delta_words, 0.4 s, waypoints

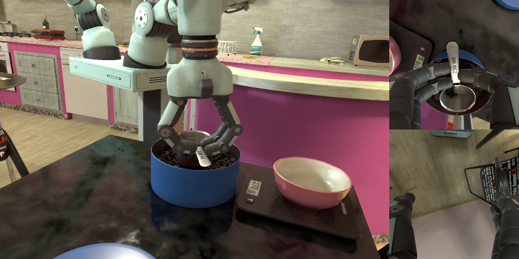R -672 96 745, 0 100 0, 74 0 -67, 152, tips 0 -92 177, 15 90 178, -15 90 178. L 23 211 472, 7 100 6, -98 8 -17, 9, tips 0 18 158, 15 -15 160, -15 -13 160. Camera 1074, 2 33 94, 100 -6 0

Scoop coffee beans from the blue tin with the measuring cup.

R right 0i500500500m500500500 L right 15 up 25 away 5 tipnear 9 ccw 9 tipright 11 close 9t500497499i500502500m500502499
